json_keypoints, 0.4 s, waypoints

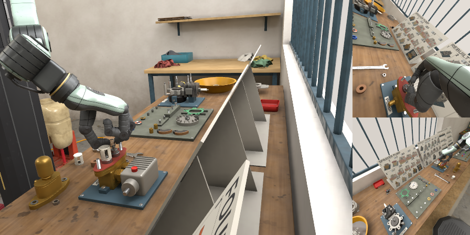R 591 -348 96, 5 5 -100, 77 63 7, 2, tips 22 40 129, 24 69 130, 8 54 78, -14 51 69. Base. Camera 936 -872 363, -32 89 -32, 95 31 -7
{"arm": {"points": [584.5, -353.5, 216.2, 582.7, -354.8, 95.7, 599.4, -341.0, 97.2], "thumb": [22.2, 40.4, 128.9], "index": [24.5, 68.6, 130.3], "middle": [8.0, 53.8, 78.1], "ring": [-14.1, 51.3, 69.4]}, "base": [0.0, 0.0, 0.000]}

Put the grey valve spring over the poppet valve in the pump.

{"arm": {"points": [583.6, -353.6, 213.2, 582.4, -354.4, 92.8, 597.8, -341.7, 94.2], "thumb": [22.3, 43.6, 128.0], "index": [25.4, 65.0, 128.4], "middle": [8.0, 53.8, 78.0], "ring": [-14.1, 51.4, 69.4]}, "base": [0.1, 0.0, -0.001]}
